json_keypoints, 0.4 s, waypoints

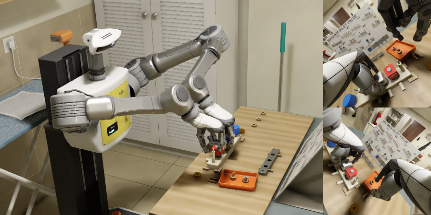R 619 -155 130, 4 2 -100, 90 44 4, 13, tips 15 30 134, 16 71 136, 7 47 80, -11 44 71. L 601 -19 80, 4 1 -100, -100 -1 -4, 23, tips 14 -24 134, 17 -79 136, 7 -48 70, -11 -46 61. Base. Camera 1183 -1477 954, -45 79 -42, 88 47 -6
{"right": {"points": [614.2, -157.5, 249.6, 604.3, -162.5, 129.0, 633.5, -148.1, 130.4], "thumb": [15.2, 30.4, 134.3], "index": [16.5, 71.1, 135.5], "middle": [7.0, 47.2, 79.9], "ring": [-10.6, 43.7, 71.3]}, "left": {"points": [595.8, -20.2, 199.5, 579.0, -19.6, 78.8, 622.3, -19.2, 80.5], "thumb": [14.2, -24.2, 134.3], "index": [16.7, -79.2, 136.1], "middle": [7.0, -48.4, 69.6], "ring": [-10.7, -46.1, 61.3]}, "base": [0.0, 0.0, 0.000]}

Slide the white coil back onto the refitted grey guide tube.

{"right": {"points": [614.2, -157.4, 249.6, 604.4, -162.4, 129.0, 633.5, -148.1, 130.4], "thumb": [15.4, 30.4, 134.4], "index": [16.2, 71.1, 135.5], "middle": [6.9, 47.3, 80.1], "ring": [-10.7, 43.9, 70.8]}, "left": {"points": [595.8, -20.2, 199.5, 557.0, -19.8, 77.8, 644.3, -19.0, 81.4], "thumb": [9.1, 7.0, 134.0], "index": [16.1, -110.6, 134.7], "middle": [7.0, -47.5, 79.5], "ring": [-10.6, -44.5, 69.6]}}
